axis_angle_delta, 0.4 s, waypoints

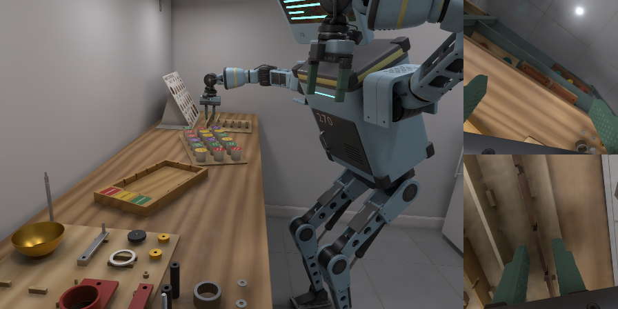R 383 -734 42, 0 0 -100, 93 -36 0, 26. L 385 311 327, 0 0 -100, 0 100 0, 110. Base. Camera 857 989 421, -32 -89 -31, -95 32 5

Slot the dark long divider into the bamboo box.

right position: 0.1 0.1 -1.3; rotation: 0.24 -0.91 -0.33 0.2
base: 0.0 0.0 0.0
